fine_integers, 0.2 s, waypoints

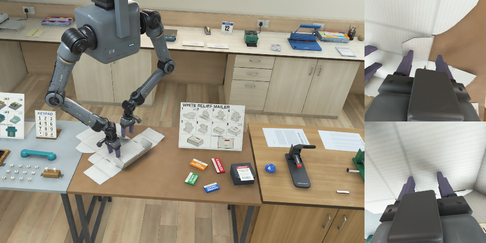R 116 -140 16, -1 6 -100, 100 8 0, 60. L 39 27 44, 1 -13 -99, -9 99 -13, 60. Base. Camera 1461 -1018 1442, -54 60 -59, 72 69 4
11585,-14041,1563,-20935,-22764,-654,5972,3862,2668,4383,-1370,31298,-2061,5999,0,0,0

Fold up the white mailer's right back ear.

11534,-13976,977,-20881,-22728,-731,5970,3872,2352,2692,-1378,31406,-552,6006,5,-1,1
